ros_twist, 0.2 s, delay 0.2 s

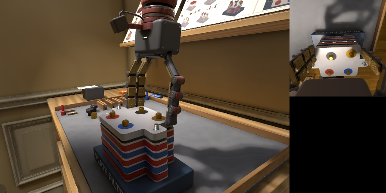R 497 11 134, -13 -2 -99, 16 -99 -1, 119. Camera 350 -313 252, 38 90 -23, 92 -39 -4

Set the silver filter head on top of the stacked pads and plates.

twist: {linear: {x: 0.001, y: 0.004, z: -0.009}, angular: {x: 0.00, y: 0.00, z: 0.00}}
gripper: {position: 0.110}
